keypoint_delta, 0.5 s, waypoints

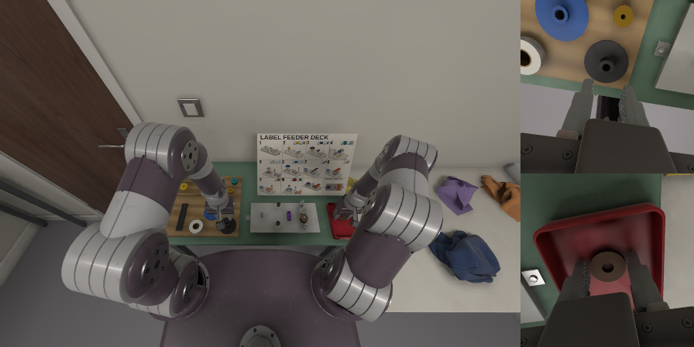R 360 821 343, 0 100 0, 100 0 1, 45. L -141 725 302, 0 100 0, 100 0 0, 32. Base. Head 0 55. Camera 1689, 0 82 57, 100 0 0

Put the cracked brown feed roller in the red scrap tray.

R491429499496500500505500500 L500500500 B500500500 E500500
